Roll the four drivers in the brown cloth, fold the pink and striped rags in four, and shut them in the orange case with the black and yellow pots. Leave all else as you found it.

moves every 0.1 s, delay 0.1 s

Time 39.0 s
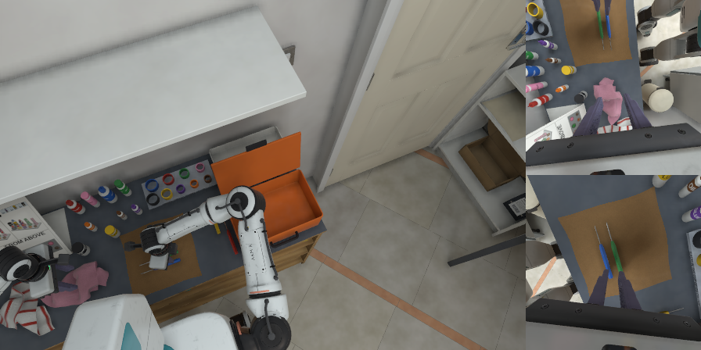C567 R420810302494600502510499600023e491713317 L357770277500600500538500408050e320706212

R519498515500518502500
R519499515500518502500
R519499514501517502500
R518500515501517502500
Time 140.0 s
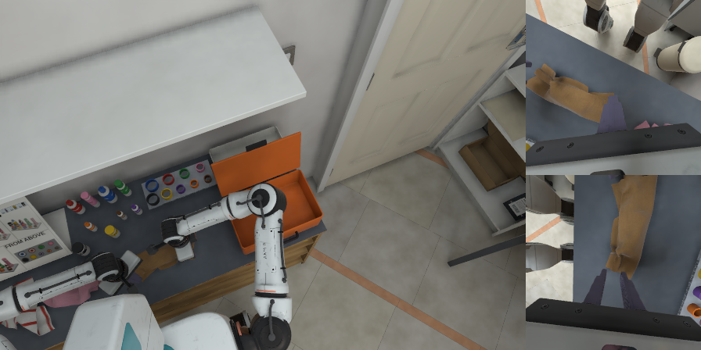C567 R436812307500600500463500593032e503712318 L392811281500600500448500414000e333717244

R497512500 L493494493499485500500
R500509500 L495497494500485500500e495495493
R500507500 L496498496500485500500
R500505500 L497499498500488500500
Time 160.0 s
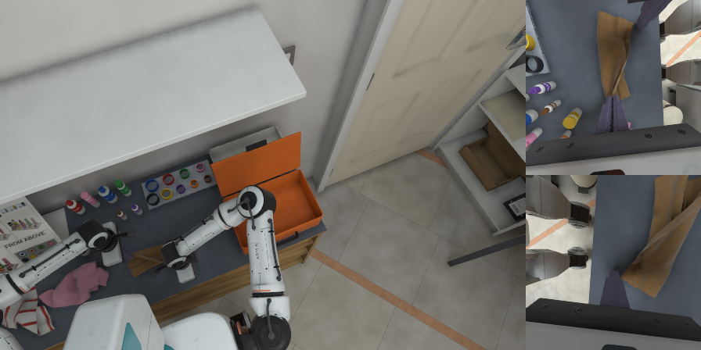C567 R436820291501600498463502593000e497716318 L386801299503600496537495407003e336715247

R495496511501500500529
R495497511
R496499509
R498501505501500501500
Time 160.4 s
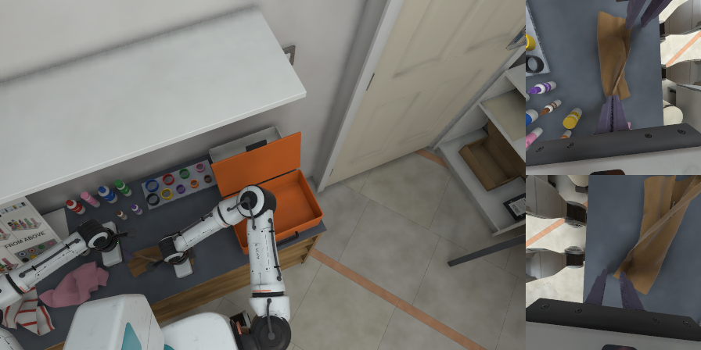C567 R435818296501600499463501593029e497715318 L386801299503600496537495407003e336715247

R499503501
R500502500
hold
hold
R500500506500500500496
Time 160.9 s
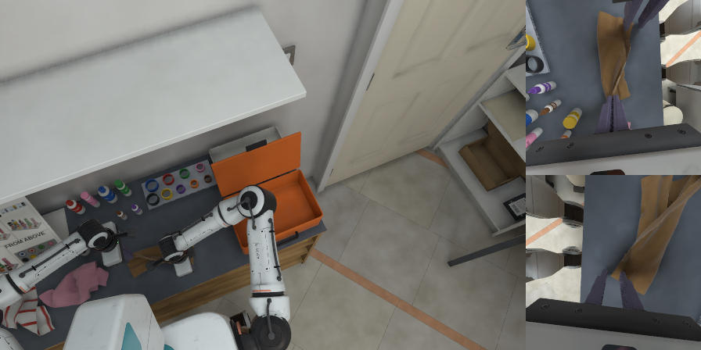C567 R434819296500600500463500593029e497716318 L386801299503600496537495407003e336715247

R500501511
R500504509
R500508503
R500508500
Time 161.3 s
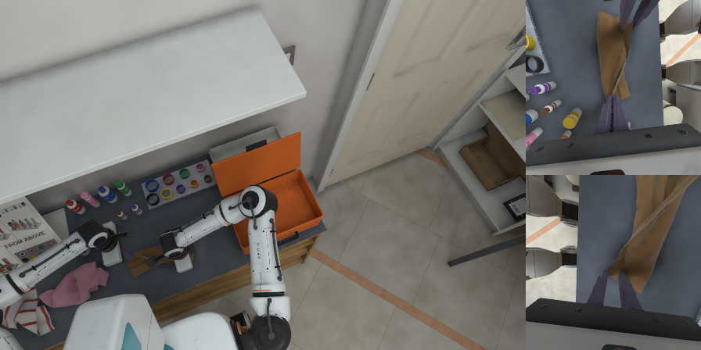C567 R434819300500600500463500593025e498716319 L386801299503600496537495407003e336715247

R500505500
hold
R500502500
R500502500499500500495
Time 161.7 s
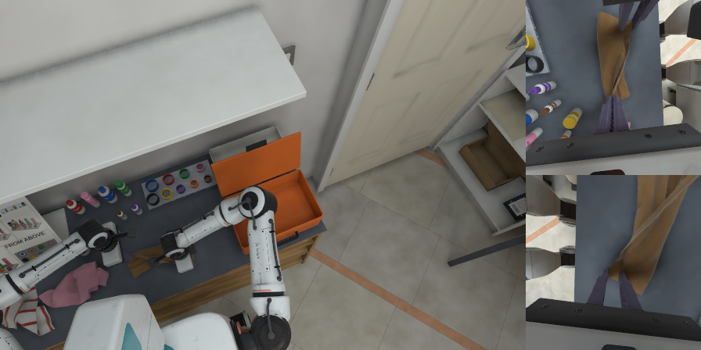C567 R434821300500600500463500593025e497718319 L386801299502600496537495407003e336715247

hold
hold
hold
hold
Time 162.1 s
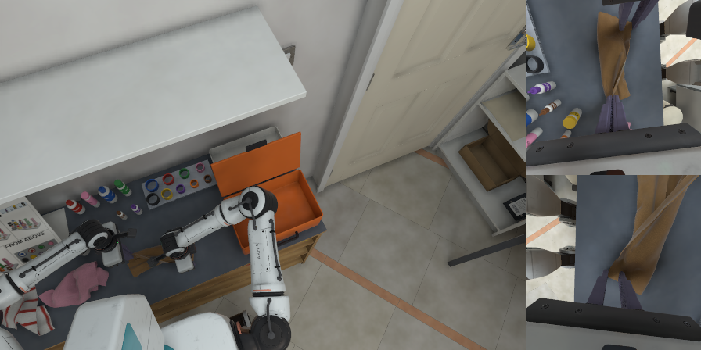C567 R434821300500600500463500593020e497718319 L386801299502600496537495407003e336715247

hold
R500502500500500500495
hold
R500502500500500500494
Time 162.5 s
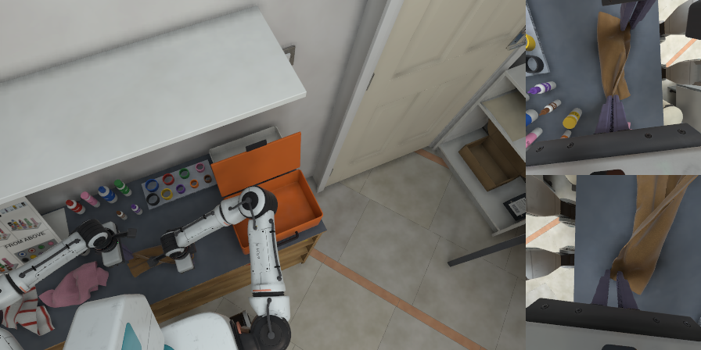C567 R434821300500600500463500593016e497718319 L386801299503600496537495407003e336715247

R500502501
R500502501500500500497
hold
R500502501500500499497
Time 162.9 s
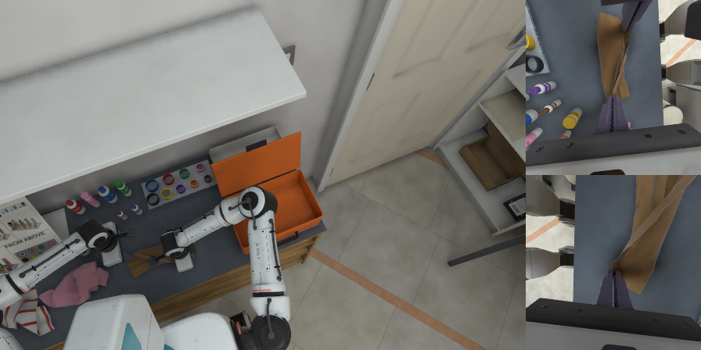C567 R434821300499600500463500593005e497718319 L386801299503600496537495407003e336715247

R500502502
hold
R500502502
hold
R500502503500500500504
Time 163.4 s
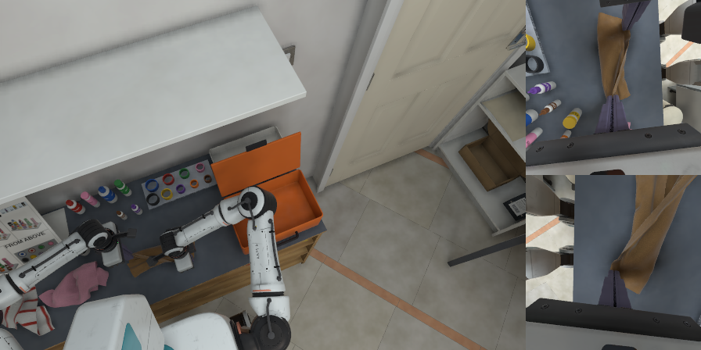C567 R434821300500600500463500593001e497718319 L386801299502600496537495407003e336715247

hold
R500502502
hold
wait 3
R500499503
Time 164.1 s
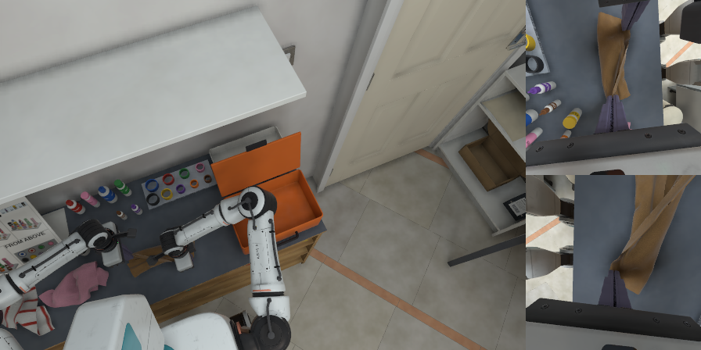C567 R434821301500600500463501593002e497718319 L386801299503600496537495407003e336715247

R500494504
R499489504 L499500501
R499486504
R499485505e502488499 L498500501
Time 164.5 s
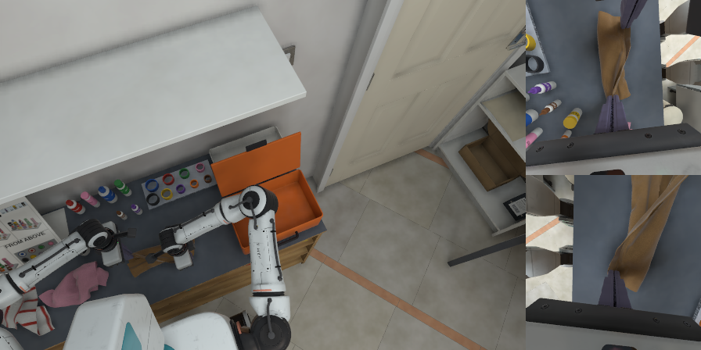C567 R433818302500600500463500593002e498717319 L385801300503600496537495407003e336715247

R499486506 L497500501
R499486507 L497500501
R499486508 L497500500
R499486508 L497500500
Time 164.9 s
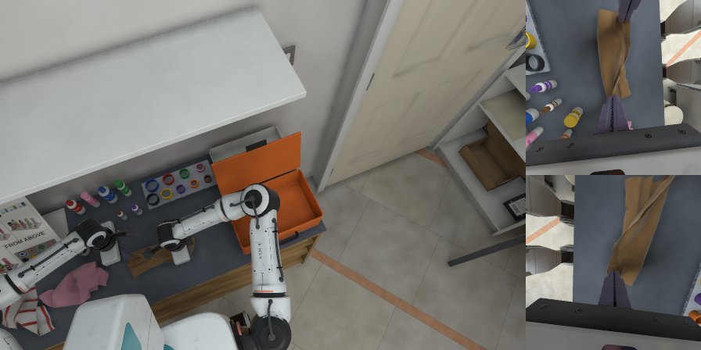C567 R433812305500600500463500593002e499712318 L384801300503600496537495407003e336715247

R499487509 L497500501
R499488509 L497500501
R498490510 L497500501
R498491511499501500500 L497500502
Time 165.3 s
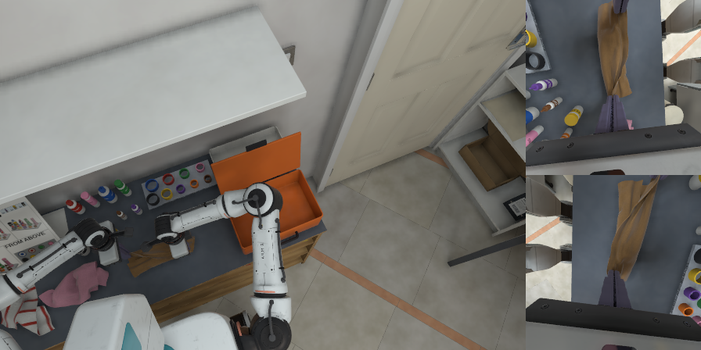C567 R432806309500600500463500593002e501710318 L383801300503600495537495407003e336716246

R498492512 L497500502
R497493513498500499500 L497500502
R496494513 L497500502
R497495514498500499500 L497500503
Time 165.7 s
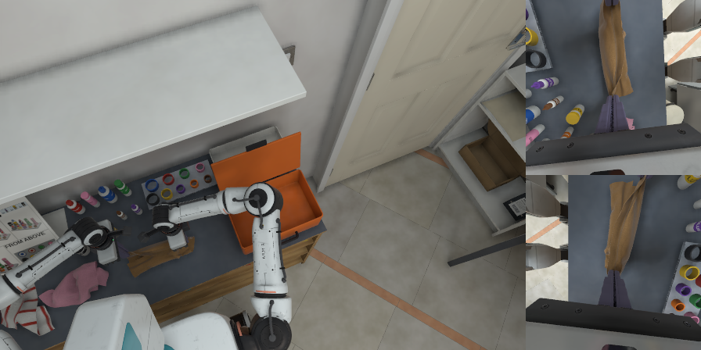C567 R431803314501600497463503593002e501710318 L382801301503600496537495407003e336716246

R497496514 L497500503
R497498511499500500500 L498500502
R497499508499500500500e496500500 L498500502
Re497499500 L499500501
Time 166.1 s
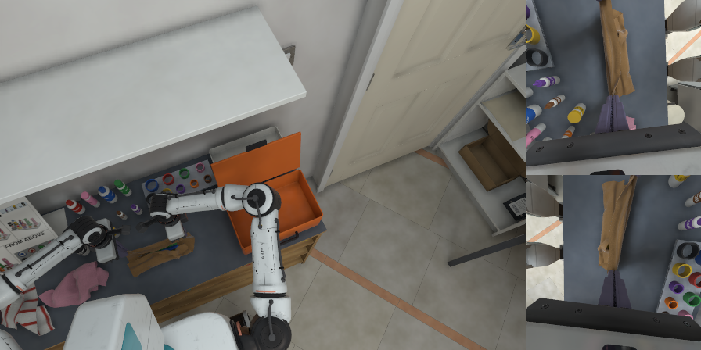C567 R430801319502600495463505593002e500711318 L381801302503600495537495407003e336716246

hold
R500500500
hold
hold
R499500504 L499500504
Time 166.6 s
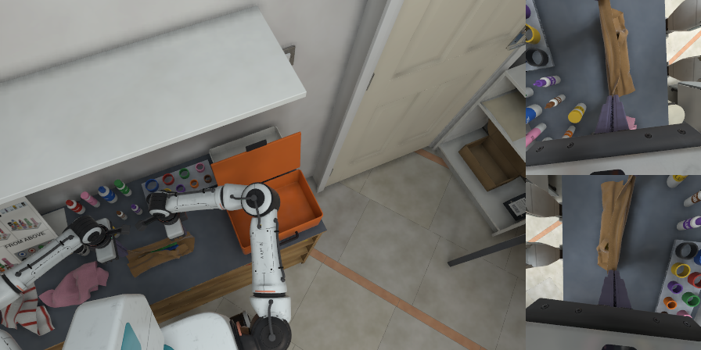C567 R429801320502600495463505593002e499710318 L381801302503600496537495407003e336716246

R497501509 L498500508
R495502513 L497502511
R494503516 L496503514
R494504516 L496504515e507501507
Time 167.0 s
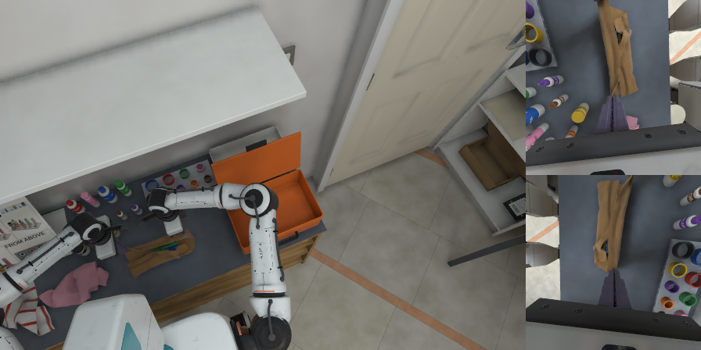C567 R428802323502600495463505593002e498712318 L380802305503600495537495407003e337716248

R495505515 L496505514e508500508
R495505514 L496505514
R494506514 L496506513
R494508513 L496508513
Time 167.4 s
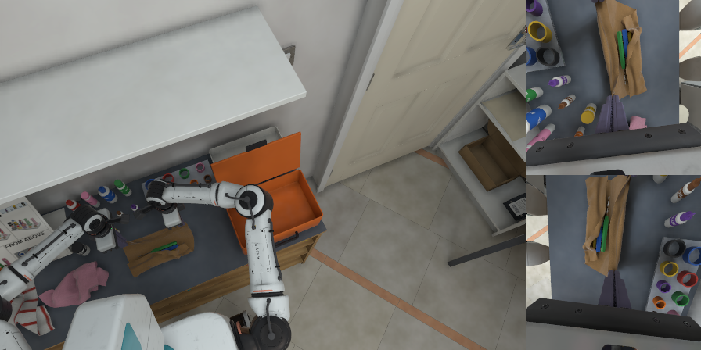C567 R426803330502600495463506593002e495714318 L378804311503600495537495407003e340717251

R495510513501500500500e490505499 L496509514501500501500
R495511513 L497512513
R495513511501500501500 L497514512
R496514509502500501500 L497514510502500500500
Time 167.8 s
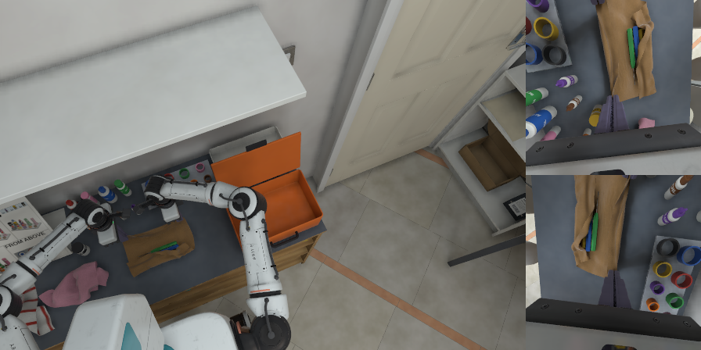C567 R423808336502600495463505593002e490717318 L376808317502600496537495407003e343721254

R496514508 L498514508
R497515507502500501500 L498515506502500501500
R498516506503500501500 L498516505502500501500
R499513503 L499513503502500501500
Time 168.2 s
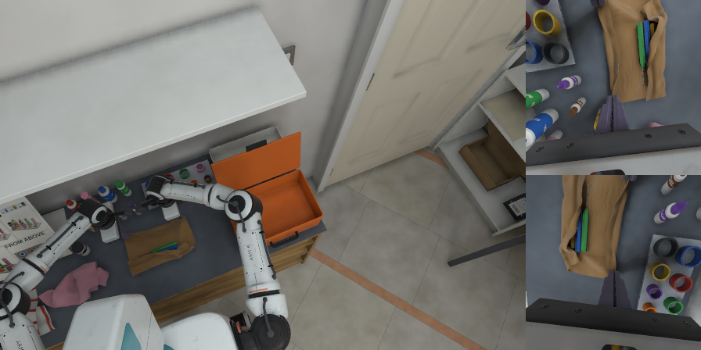C567 R421814339501600498463502593002e488722317 L375814321501600498537497407003e346725256

R499509501 L499509501502500501500
R499505501501500501500 L500505501
hold
R500500500500500500500
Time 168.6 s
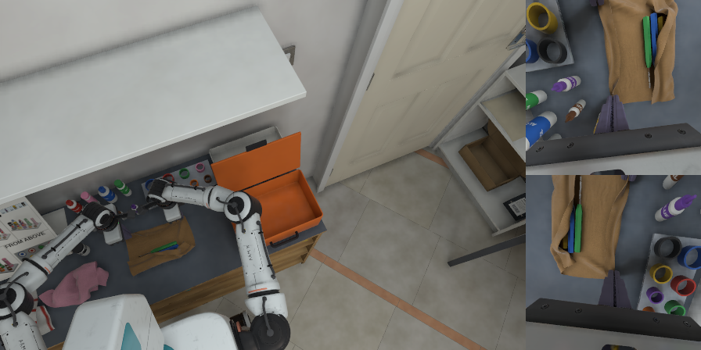C567 R421818340500600500463500593002e487724317 L375818321500600500537500407003e346727256

hold
hold
R500500500500500500510 L500499500500500500510
R500500500500500500506 L500500500500500500505
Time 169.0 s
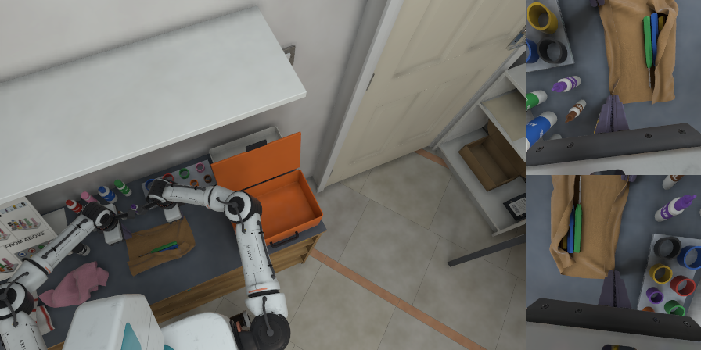C567 R421818340500600500463500593002e487724317 L375818322500600500537500407003e346727256

hold
hold
hold
hold
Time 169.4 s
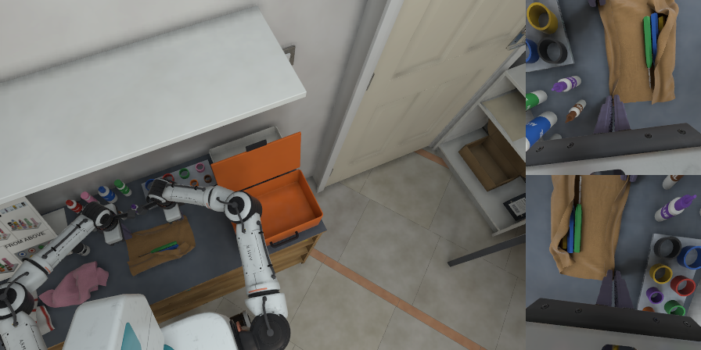C567 R421818340500600500463500593005e487724317 L375818322500600500537500407005e346727256

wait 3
R500500502 L499499502
R499499504 L499499505
R497498506 L499498507
R497498508 L498498507
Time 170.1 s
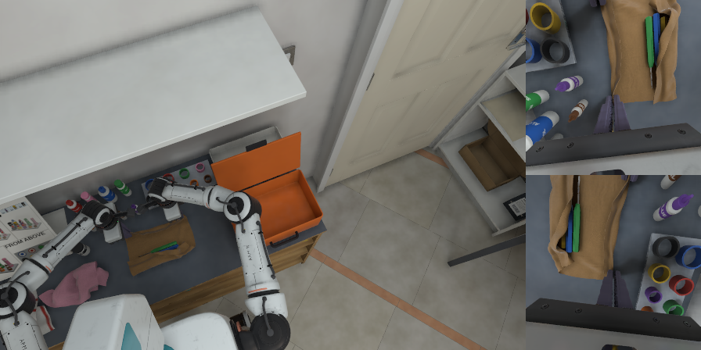C567 R421818341500600500463500593005e487724317 L374818323500600500537500407005e346727257

R498497507 L498496507
R498495506 L499495506
R498491505 L500492505
R498489504e498491500 L500489504
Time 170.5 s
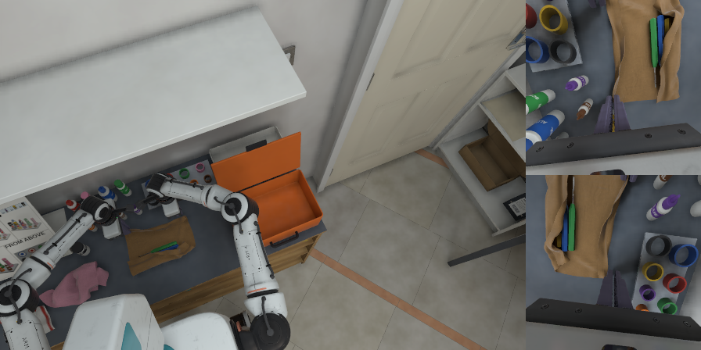C567 R419816344500600500463500593005e485725317 L374816326500600500537500407005e348727258

R499487503 L500487503
R500485502500500500507 L500485502500500500506e500489500
R503483498 L501483497
R507481493500500500512 L502481491500500500512
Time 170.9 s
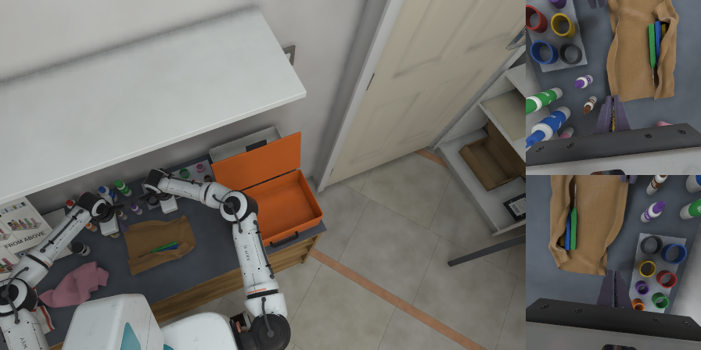C567 R419810345500600500463500593005e485721316 L374810327500600500537500407005e349724258

R512478486 L502479482
R515477481500500500507 L503476477500500500515
R514480482 L503480478
R511486486 L502486484
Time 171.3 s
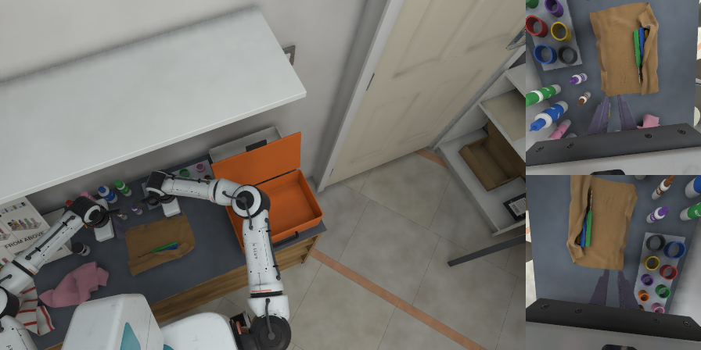C567 R424801339499600501463499593020e493714318 L375801319500600501537501407020e343718254

R506493493 L501493492
R502498498
hold
hold
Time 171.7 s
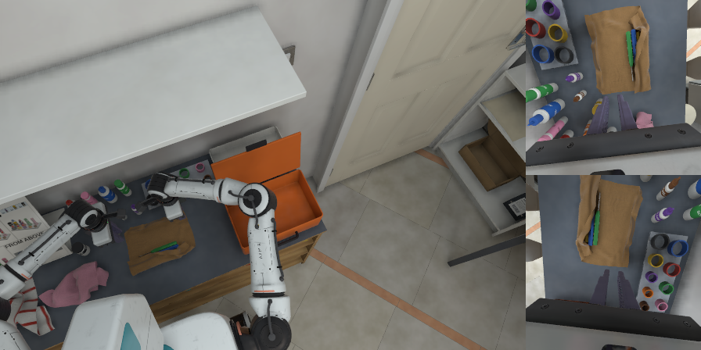C567 R427798336500600500463500593020e497711318 L375798316500600500537500407020e340715251

R495501491500500500508 L498498494
R489503482500500500523 L495496487500500500503e491494490
R484505474e486497498 L491495482e487491484
R482507469500500500538 L489495478500500500504
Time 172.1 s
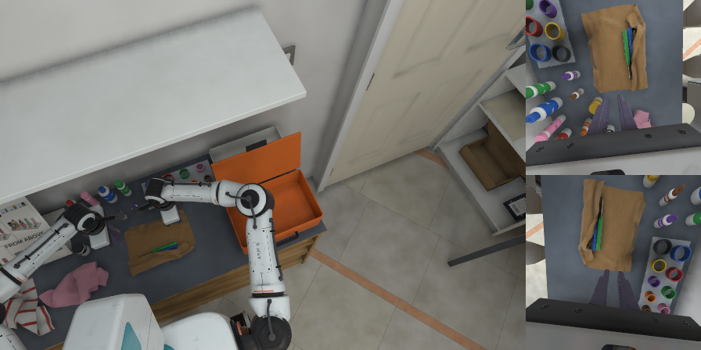C567 R424799331500600500463500593020e496711318 L374797312500600500537500407020e338714249

R482509468 L489496477
R482511469500500500519 L489499477499500500503
R483512469 L490501477
R484514469499500500508 L490503476
